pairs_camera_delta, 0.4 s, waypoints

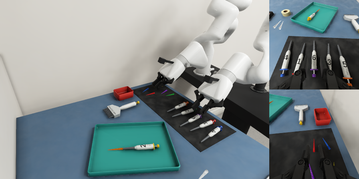R 121 -31 896, -73 68 3, -39 -46 80, 22. L 269 71 714, -67 74 -9, -55 -41 72, 32. Camera 464, 1 -87 -49

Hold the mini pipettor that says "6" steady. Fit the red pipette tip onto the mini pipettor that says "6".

R: position x=-14 y=+28 z=+8 rotation rx=-0.2 ry=+0.0 rz=+0.1 | L: position x=-13 y=+28 z=+7 rotation rx=+0.0 ry=+0.1 rz=+0.1
